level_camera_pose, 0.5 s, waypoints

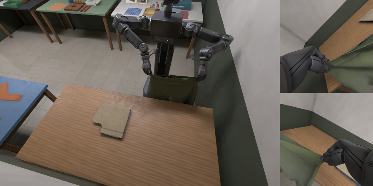R 60 753 716, 29 94 -17, -11 -14 -98, 0, tips 12 39 103, 20 37 104, 4 44 107, -11 38 102, -23 40 92. L 410 754 636, -3 99 -14, 22 14 96, 0, tips 13 -33 106, 20 -42 106, 2 -40 106, -11 -38 102, -23 -40 92. Base. Camera 1045, -3 82 57, 100 4 0
R515688429529594483489486402000t500500500i500500500m500500500r500500500l500500500 L602689409497599486522514596000t500500500i500500500m500500500r500500500l500500500 B500500500

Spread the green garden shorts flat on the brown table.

R515702429t503518492i496492496m500491495 L603702409t503474488i496515494m502507496
